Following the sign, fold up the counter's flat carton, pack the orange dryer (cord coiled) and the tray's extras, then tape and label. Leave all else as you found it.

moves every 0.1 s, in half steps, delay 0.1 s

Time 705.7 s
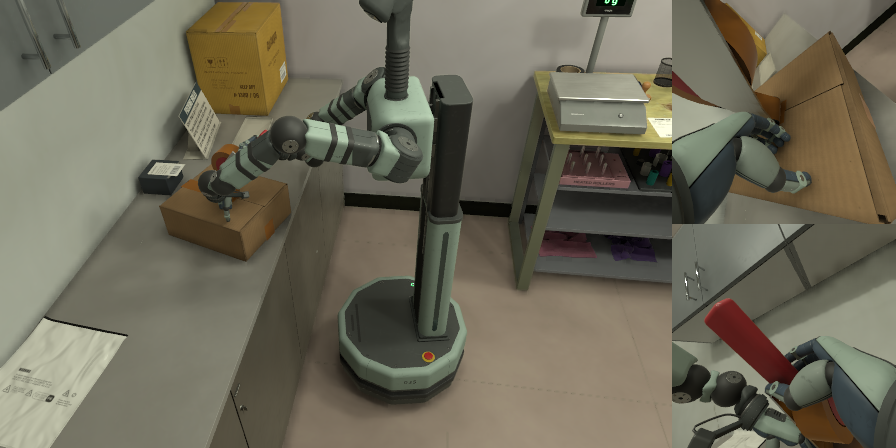C540 R421697563454500411426445538016t512524604i518552605m500553605r489555602e467728659 L399739552499600500514500401047t512492605i517434605m503431605r490434602e458655517

R536504483m502479489 Lt501492500m500505501
R537502484496496495500m496479488 Lt501492500
R537502484497494497500 Lm500506500
R537504484 Lm500506500
R537504484498496494500e516524482
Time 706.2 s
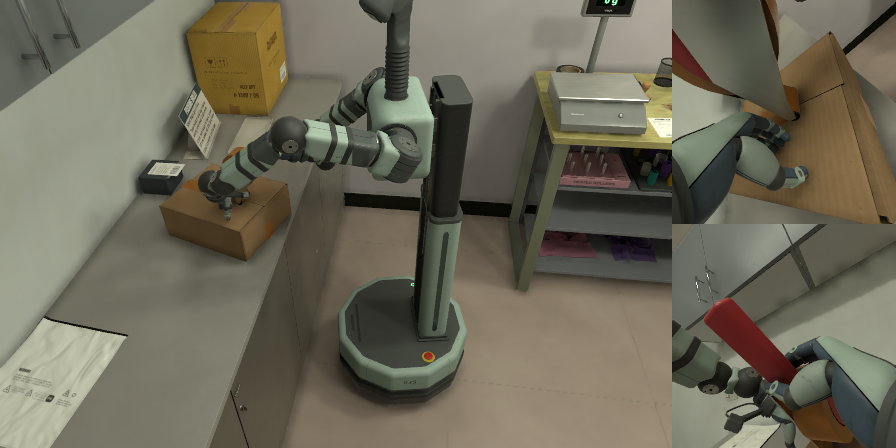C540 R430697559457500410424445536016t513525604i518552605m505553605r489555602e469732654 L399739552499600500514501401040t513486604i517434605m503432606r490434602e458655517

R537502484498494494500 Lt500496500m500505500
R535502485 Lt500497500
R534504488498496494500
R529504488498496494500 Lt500498500
R522502491 Lm500503500
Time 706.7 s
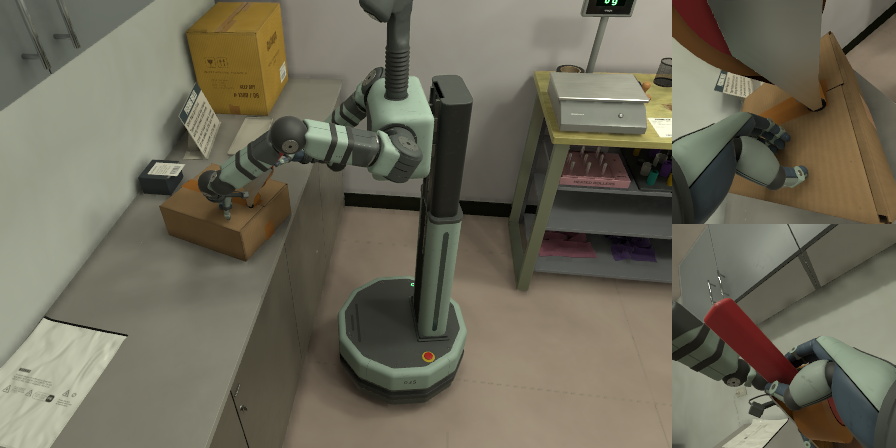C540 R440697555461500408423446533016t512525604i518552605m504553605r489555602e472736649 L399739552499600500514500401038t513485604i517434605m503435605r490434602e458655517

R511502495
Lt500499500
Lm500502500
hold
R502504499 L506516498t500500501
R509508496498498496500 L506518498m500501500
R518512492499498498500 L506520498
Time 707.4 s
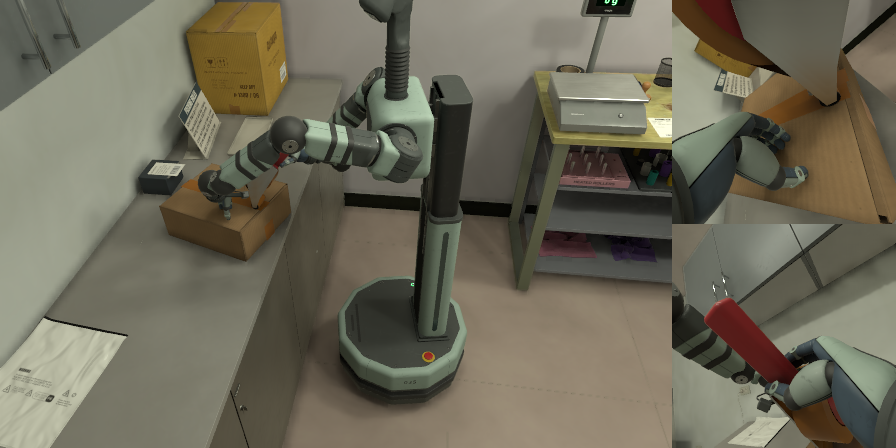C540 R443697554462500408422446532015t512525604i518552605m504553605r489555602e473738647 L399739552499600500514500401038t513485604i517434605m503436605r490434602e458655517

R527516491501498502500 L505524496t500501500
R534522488503500507500 L503526497
R541534483508500518500 Lm500499500
R545544479511500526500 Lt500502500
R545548479513500531500 L505526496m500498501
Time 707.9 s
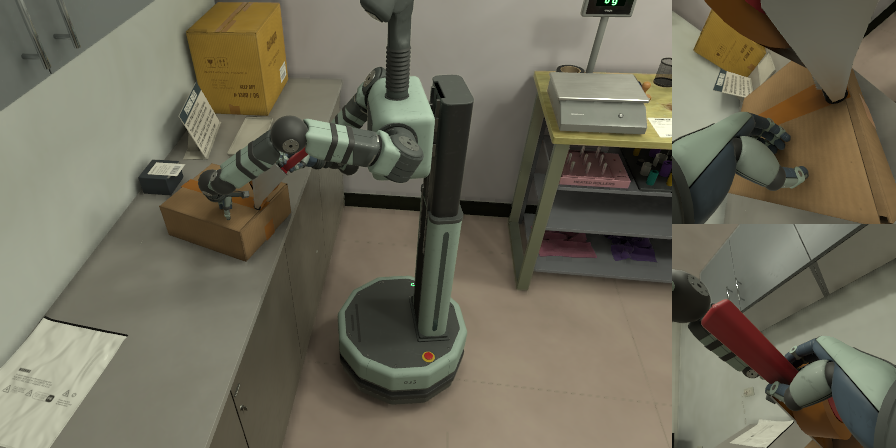C540 R451700552463500407428437529015t511525604i518552605m504553605r489556602e476740647 L399739552499600499514499401038t513486604i517434605m503436605r490434602e458655518

R542550480513500531500 Li500500501
R536554483513500531500 Lm500498501
R534556483513500531500e518512506 Lt500502501m500497501
R532556482514502533500 Lt500503501
R528556484514502533500
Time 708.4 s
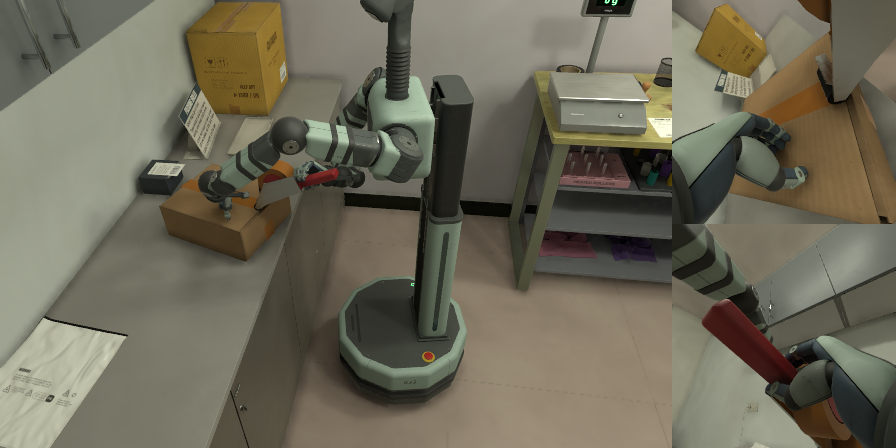C540 R462713547462500408453414519015t511525604i518552605m504553605r489556602e480742648 L399739552498600500514500401038t513486604i517435605m503436605r490434602e458655517

R522558484513502531500 Lm500497500
R516560487513502531500 Li501500500
R513562486515502531500 Lt499504501m500497500
R510562487516504532500 Lm500498501
R506562489516504532500
